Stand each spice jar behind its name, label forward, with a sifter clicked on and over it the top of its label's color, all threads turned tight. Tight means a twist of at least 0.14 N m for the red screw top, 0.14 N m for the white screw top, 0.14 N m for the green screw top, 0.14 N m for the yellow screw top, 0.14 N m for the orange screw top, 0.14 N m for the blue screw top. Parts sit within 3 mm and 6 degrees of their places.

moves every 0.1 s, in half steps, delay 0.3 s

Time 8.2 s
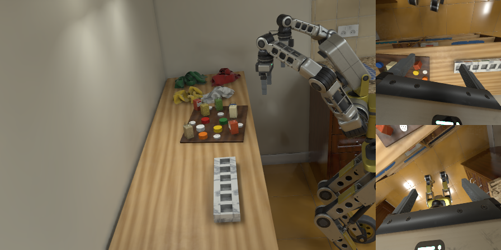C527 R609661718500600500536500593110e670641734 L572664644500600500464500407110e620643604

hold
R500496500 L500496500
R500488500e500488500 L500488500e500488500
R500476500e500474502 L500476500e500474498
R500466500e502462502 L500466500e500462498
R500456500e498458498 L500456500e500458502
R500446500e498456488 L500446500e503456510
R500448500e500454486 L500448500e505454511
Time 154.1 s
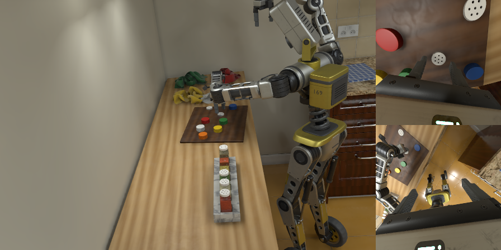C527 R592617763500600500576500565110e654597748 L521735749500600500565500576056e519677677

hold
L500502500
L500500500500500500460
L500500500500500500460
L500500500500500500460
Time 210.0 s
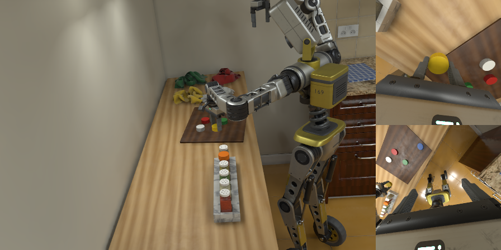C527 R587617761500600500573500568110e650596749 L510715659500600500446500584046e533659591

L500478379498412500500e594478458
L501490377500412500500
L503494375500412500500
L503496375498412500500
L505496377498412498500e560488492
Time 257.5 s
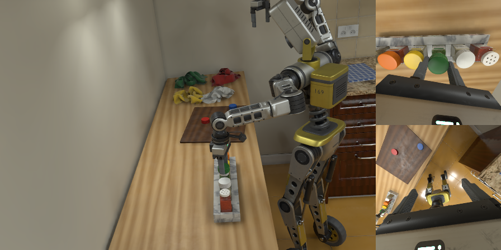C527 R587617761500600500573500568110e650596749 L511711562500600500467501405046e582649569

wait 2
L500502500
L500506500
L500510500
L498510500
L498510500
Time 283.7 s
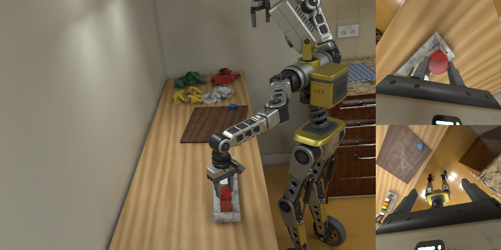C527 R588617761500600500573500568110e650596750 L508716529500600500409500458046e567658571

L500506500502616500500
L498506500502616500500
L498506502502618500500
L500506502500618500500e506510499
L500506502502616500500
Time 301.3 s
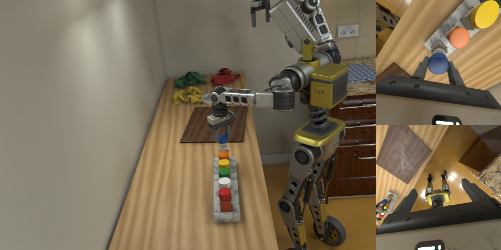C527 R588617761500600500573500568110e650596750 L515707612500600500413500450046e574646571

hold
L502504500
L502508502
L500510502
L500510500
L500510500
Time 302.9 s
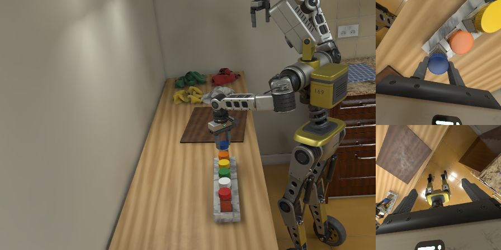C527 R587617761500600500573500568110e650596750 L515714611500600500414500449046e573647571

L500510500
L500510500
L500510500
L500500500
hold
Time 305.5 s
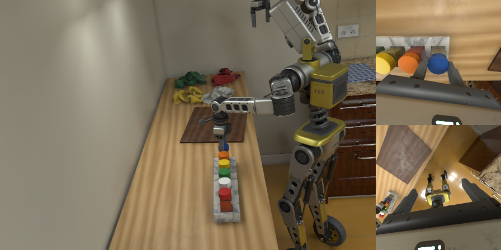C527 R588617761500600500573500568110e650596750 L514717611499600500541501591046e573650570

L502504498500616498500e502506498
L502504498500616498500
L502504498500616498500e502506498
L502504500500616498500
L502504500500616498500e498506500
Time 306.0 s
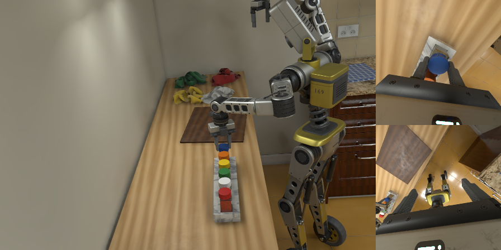C527 R588617761500600500573500568110e650596750 L514717611500600500600500508046e573652570

L500504500498616498500
L500504500498616500500e496504501
L500504500500616500500
L500506498500614498500e502506498
L500504500500596498500
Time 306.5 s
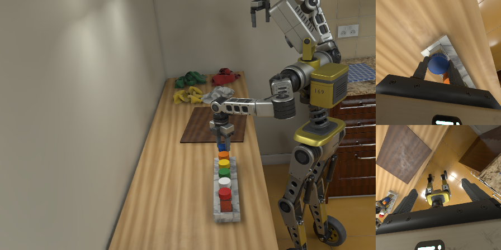C527 R588617761500600500573500568110e650596750 L515717611500600500554500416046e573653570

L500504500498572500500
L500504500498540500500
L500504500500514500500
hold
hold
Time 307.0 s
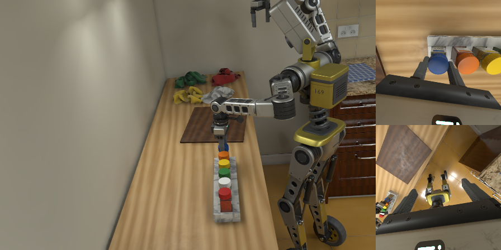C527 R588617761500600500573500568110e650596750 L515717611500600500466500406046e573654570

L500502500500500500510
L500502500500496500509
L500500500500474500500e502504498
L500500500500446500500
L500500500500416500500
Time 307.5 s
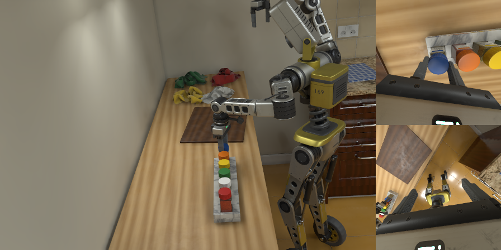C527 R588617761500600500573500568110e650596750 L515717611500600500460500408056e573654570

L500500500500394500500e500498500
L500500500500386500500
L500500500500384500500e500498500
L500500500500384500500
L500500500500384500500e500498500
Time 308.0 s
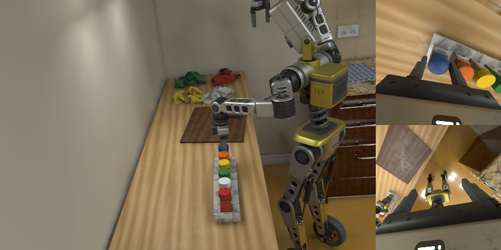C527 R587617761500600500573500568110e650596750 L515717611500600500518500402055e573653570

L500500500500384500500
L500500500500386500500e500498500
L500500500500386500500
L500500500500388502500e502496500
L500500500500408502500
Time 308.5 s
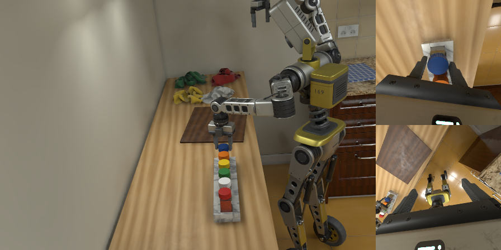C527 R587617761500600500573500568110e650596750 L515717611500600500595500470055e573652570

L500500500500434500500
L500500500500460500500
L500500500500478500460
L500500500500490500460e498506500
L500500500500496500490
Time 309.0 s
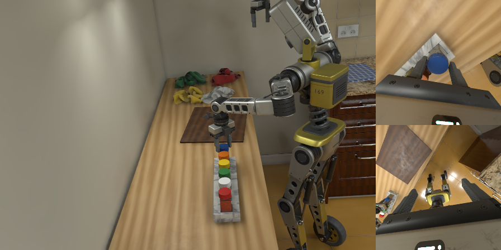C527 R588617761500600500573500568110e650596750 L515717611500600500583500556055e573651570

L500500500500500500490
L500500500500500500490
hold
hold
hold
hold
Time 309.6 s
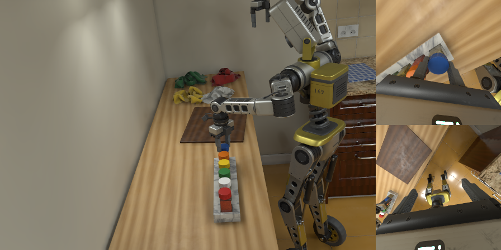C527 R587617761500600500573500568110e650596750 L515717611500600500576500564046e573651570

L500502500500528500500
L500504500500558500500
L500504500500578500500e502506498
L500504500500592500500
L500504500500600500500
L500504500500602500500e502504498
L500504500500602500500
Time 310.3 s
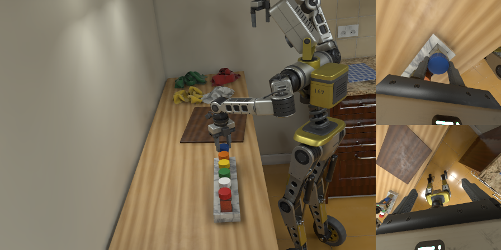C527 R588617761500600500573500568110e650596750 L515717611500600500594500533046e573652570

L500504500500600500500e502506498
L500504500500600500500
L500504500500598500500e502508498
L500504500500584500500
L500504500500564500500
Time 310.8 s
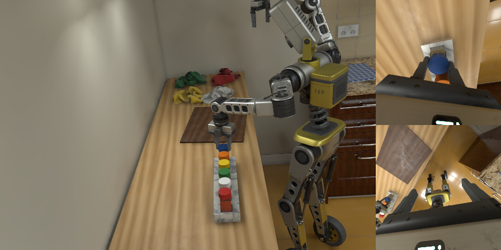C527 R588617761500600500573500568110e650596750 L515717611500600500583500444046e573652570

L500504500500546500500
L500504500500534500500
L500504500500526500500
L502504500500522500500
L502504502500516500500e502506498
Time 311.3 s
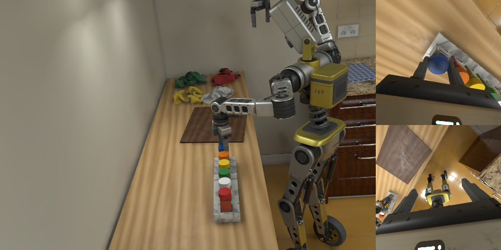C527 R588617761500600500573500568110e650596750 L515717611500600500529500404046e573653570

L502504502500510500500
L500504502500508500500
L500504502500510498500
L500504502500508500500
L502504500500508500500
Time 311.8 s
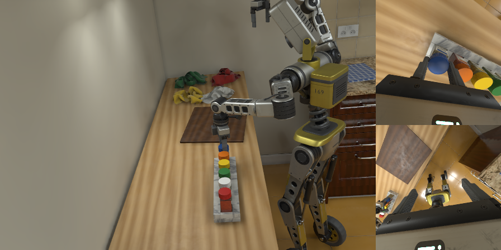C527 R587617761500600500573500568110e650596750 L515717611499600499513500401046e573653570

L502504500500508500500
L502504502500508500500
L500504502500508500500
L500504502500508500500
L500504502500508500500
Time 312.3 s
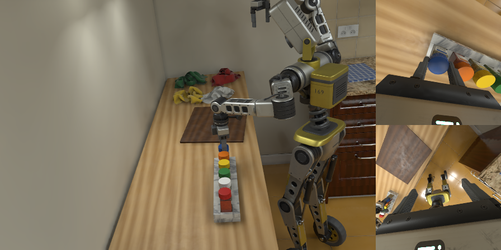C527 R587617761500600500573500568110e650596750 L515717611500600499507499400046e573653570

L502504502500510500500
L502504500500514500500
L502504500500518498500
L500504502500522498500
L500500500500498500500
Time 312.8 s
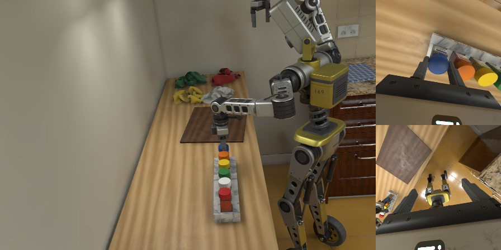C527 R588617761500600500573500568110e650596750 L515717611499600499501499400046e573653570

hold
hold
hold
hold
L500500500500498500510
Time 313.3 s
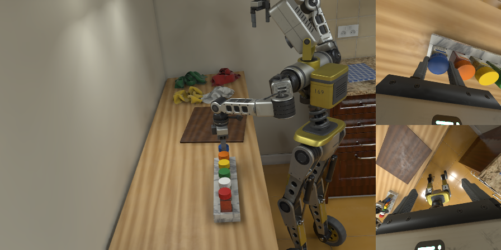C527 R587617761500600500573500568110e650596750 L515717611500600500499500400046e573653570

hold
hold
hold
L500490500
L502466500
L510440499500500500505e514498498
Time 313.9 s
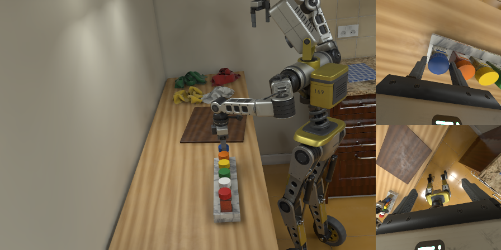C527 R587617761500600500573500568110e650596750 L515717611500600499499499400056e573653570

L527420498e529496496
L541416497e539492495
L547424498500498500500e539492497
L543440498e533496498
L533458498
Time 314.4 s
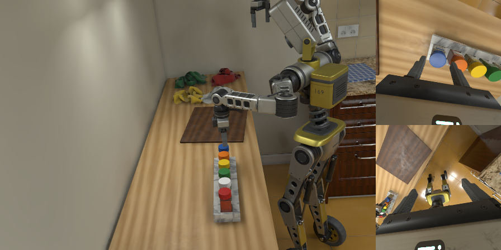C527 R587617761500600500573500568110e650596750 L517705611499600500500500400061e577652569

L520474499
hold
L502498500
hold
hold
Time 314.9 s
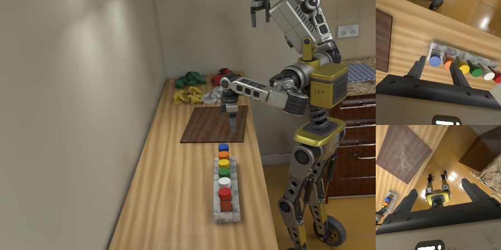C527 R587617761500600500573500568110e650596750 L527691610499600500500500400061e585650569

hold
hold
hold
hold
hold
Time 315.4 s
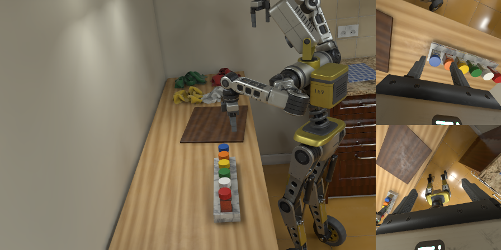C527 R587617761500600500573500568110e650596750 L527690610499600500500500400061e585650569

hold
hold
hold
hold
hold
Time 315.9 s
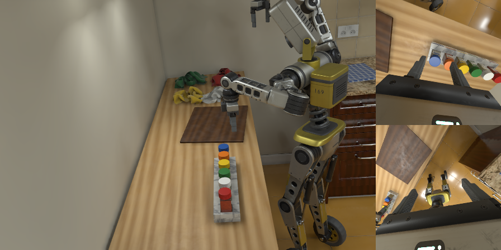C527 R587617761500600500573500568110e650596750 L527691610500600500500500400061e585650569

done
